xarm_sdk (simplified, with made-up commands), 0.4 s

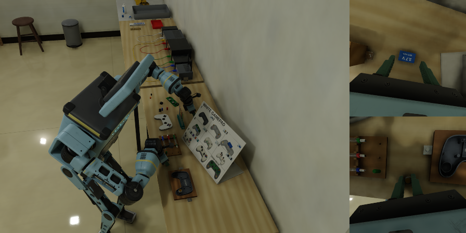R 371 118 24, 25 30 -92, 77 -64 0, 19. L 388 579 53, 33 21 -92, 56 -83 1, 67. Base. Camera 834 -958 1364, -28 72 -64, 93 38 2
right.set_servo_cartesian([371.0, 118.4, 24.5, 179.9, -23.0, 50.1])
right.set_gripper_position(146)
left.set_servo_cartesian([388.4, 578.8, 52.8, 179.6, -23.0, 34.5])
left.set_gripper_position(515)
base.move(0.0, 0.0, 0.0)

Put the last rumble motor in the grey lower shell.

right.set_servo_cartesian([371.0, 118.4, 32.5, 179.9, -23.0, 50.1])
right.set_gripper_position(99)
left.set_servo_cartesian([388.0, 578.8, 52.8, 179.6, -23.0, 34.5])
left.set_gripper_position(522)
base.move(-0.1, 0.1, 0.0)
